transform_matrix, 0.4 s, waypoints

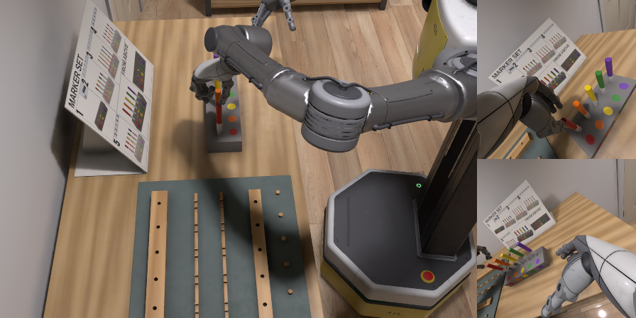R 526 -187 139, -2 90 -43, 91 -16 -38, 104, tips 9 -10 133, 25 112 135, 6 113 135, -11 113 131. L 644 156 178, -5 0 -100, -98 19 5, 24, tips 15 -31 135, 26 -71 136, 7 -71 135, -11 -43 71. Base. Camera 460 1104 1145, 8 -62 -78, -99 -13 0
right matrix: 0.410 0.912 -0.016 0.526 0.394 -0.161 0.905 -0.187 0.822 -0.377 -0.426 0.139; gripper: 0.104; thumb: 0.009 -0.010 0.133; index: 0.025 0.112 0.135; middle: 0.006 0.113 0.135; ring: -0.011 0.113 0.131
left matrix: -0.193 -0.980 -0.054 0.644 -0.981 0.193 0.005 0.156 0.006 0.054 -0.999 0.178; gripper: 0.024; thumb: 0.015 -0.031 0.135; index: 0.026 -0.071 0.136; middle: 0.007 -0.071 0.135; ring: -0.011 -0.043 0.071
base: 0.000 0.000 0.000

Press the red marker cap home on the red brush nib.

right matrix: 0.409 0.912 -0.016 0.526 0.395 -0.161 0.905 -0.187 0.822 -0.377 -0.426 0.139; middle: 0.007 0.113 0.135
left matrix: -0.192 -0.979 -0.061 0.656 -0.981 0.192 0.013 0.155 -0.001 0.062 -0.998 0.167; ring: -0.011 -0.043 0.070
